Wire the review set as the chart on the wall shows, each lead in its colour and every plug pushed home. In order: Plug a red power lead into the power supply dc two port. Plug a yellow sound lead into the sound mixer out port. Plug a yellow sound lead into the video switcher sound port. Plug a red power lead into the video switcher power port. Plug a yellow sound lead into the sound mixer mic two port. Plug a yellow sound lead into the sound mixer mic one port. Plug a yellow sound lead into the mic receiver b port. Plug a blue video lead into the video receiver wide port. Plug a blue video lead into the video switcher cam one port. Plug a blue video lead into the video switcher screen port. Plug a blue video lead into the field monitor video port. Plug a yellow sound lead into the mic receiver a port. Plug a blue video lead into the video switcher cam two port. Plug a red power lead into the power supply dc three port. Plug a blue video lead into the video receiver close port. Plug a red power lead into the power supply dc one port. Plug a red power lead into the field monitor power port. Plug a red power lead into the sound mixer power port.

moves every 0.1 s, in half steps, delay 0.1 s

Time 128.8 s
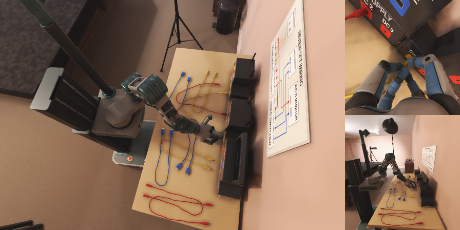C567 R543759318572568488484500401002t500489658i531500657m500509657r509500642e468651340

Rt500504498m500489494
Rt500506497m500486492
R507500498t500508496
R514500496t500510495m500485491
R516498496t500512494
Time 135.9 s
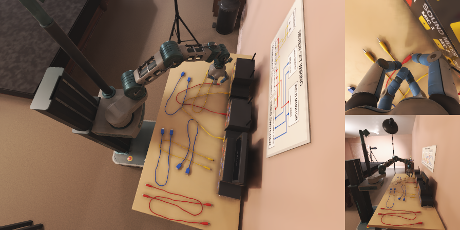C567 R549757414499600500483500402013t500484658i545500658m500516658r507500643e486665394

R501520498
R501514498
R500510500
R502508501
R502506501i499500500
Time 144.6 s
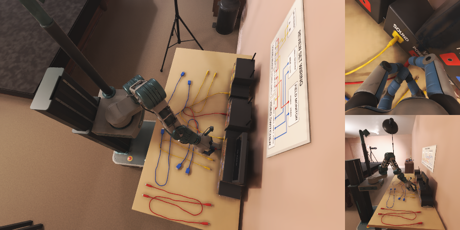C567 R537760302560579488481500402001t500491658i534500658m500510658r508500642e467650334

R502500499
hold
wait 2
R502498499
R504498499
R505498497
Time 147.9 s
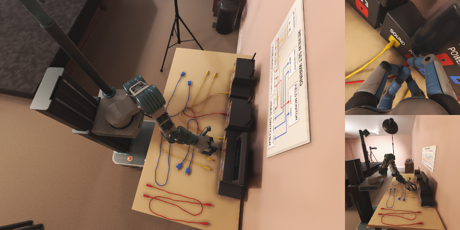C567 R539760302572568486482500402000t500494655i531500658m500505654r513500637e466653330

Rr487500510
Rm500489493r487500510
Rt500501499
hold
R504504499t500503498
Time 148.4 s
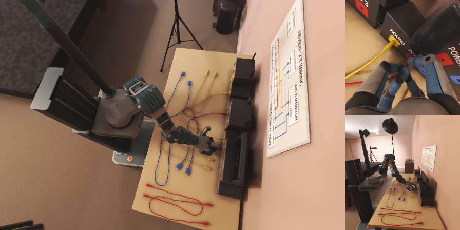C567 R539760302572568486482500402000t500492657i531500658m500504654r512500638e466653330

R507508498
R509508496
R512504495
R516500496t500502499i499500500r493500507
R518500495t500503498r491500508
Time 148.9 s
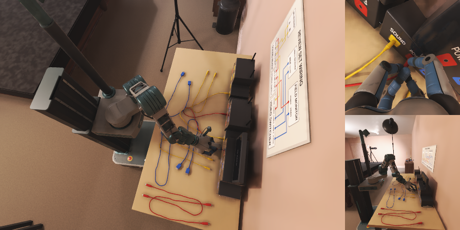C567 R540761302572568487482500402000t500492656i531500657m500504654r512500637e468654329

R520498495t500504498i498500500r489500509
R519500493t500506497i497500500r487500510
R519500493t500507497
R521502494t500508496i497500500
R522502496
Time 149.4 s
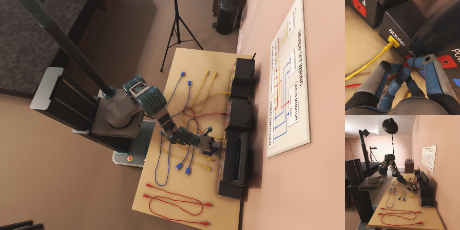C567 R541761302572568487482500402000t500493656i531500658m500503653r512500636e468654329

R522500496
R522500496
R522500496
Rt500501500i499500500r496500506
Rt500502499r494500507
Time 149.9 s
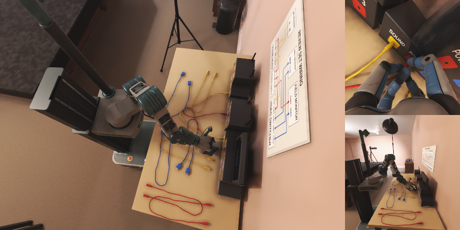C567 R541761302572568487481500402000t500493656i531500658m500503653r512500636e468654329

Rr493500508
Rt500506497r489500510
Rt500509494r488500510
Rt500512492
R520502497t500507496
R520504497
hold
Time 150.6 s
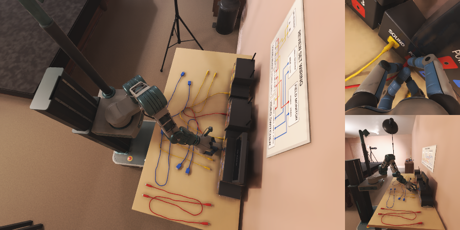C567 R542761302572568486481500402000t500490657i531500657m500503652r512500636e469655329

hold
R520502495
hold
R519500493
hold
R519500493
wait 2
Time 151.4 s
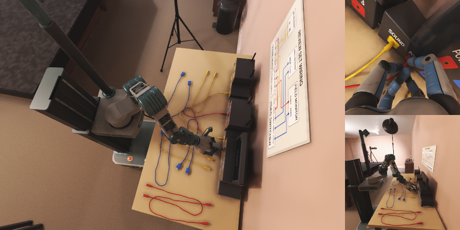C567 R542761301572568487482500402000t500489657i531500657m500503652r512500636e469655329

R518498495
R520496497
R520496497t500504498i499500500r495500506
R519494499r494500507
Ri498500500r493500507
Ri497500500r494500507
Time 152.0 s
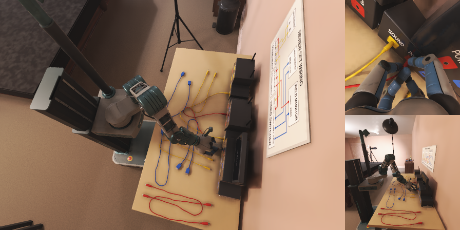C567 R542761301571569486481500402000t500489658i531500657m500503652r513500636e469654329

hold
Ri496500500
hold
R519498499
R520500502
hold
R520502504i500500499
Ri499500499
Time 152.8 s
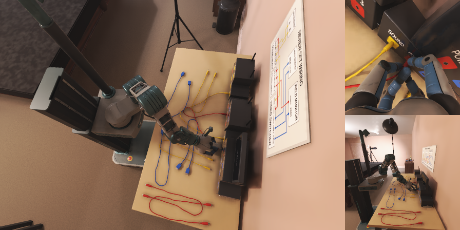C567 R542761301572568486481500402000t500489658i531500658m500503652r513500637e469654329

Ri499500498
Ri497500498
Ri496500499
Ri495500500
R514498502i494500501
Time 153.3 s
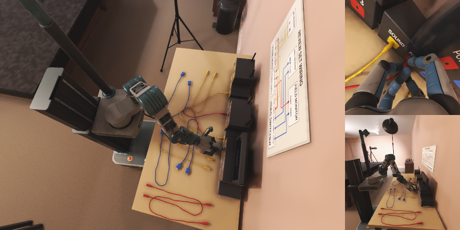C567 R542761302572568486481500402000t500489658i531500657m500502652r513500637e469655329

R508498502
R503498503i499500500
R499498502i499500499r494500506
Rt500506498i498500498
Rt500509496i496500497
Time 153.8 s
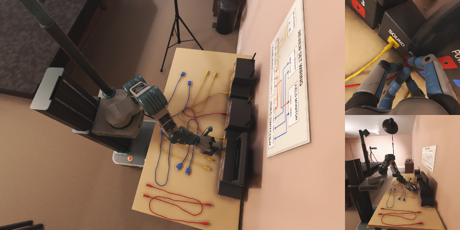C567 R541761302572568486481500402000t500490657i532500658m500503653r513500637e468654329

Rt500512495i494500497
Rt500513493i493500497
Rt500501496i501500498m500511504r489500510
Rt500491499i505500498r487500510
Rt500491499i508500499
Rt500490499i507500501m500511503r487500510
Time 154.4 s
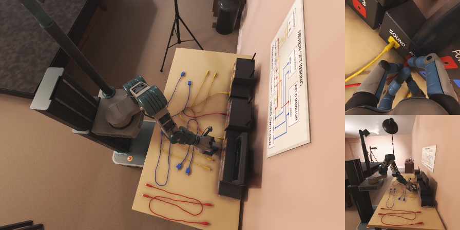C567 R541761302572568486482500402006t500486656i533500655m500511656r508500641e468654329

Rt500491500i502500502m500506502r490500508
Rt500499502i499500502m500502501r493500507
Rt500505502i497500502r496500505
Ri496500502m500498499r499500503
Rt500504500i498500501r500500503
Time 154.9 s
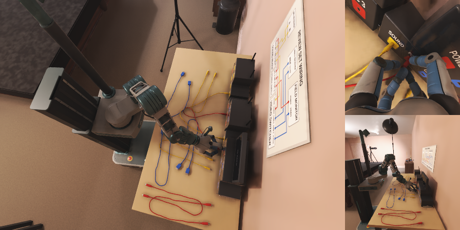C567 R542760302572568486481500402016t500483657i536500657m500517658r506500644e468654329

Ri500500499r500500502
Rt500501500i502500499r500500501
Rr498500500
Rr496500500
Rr494500501
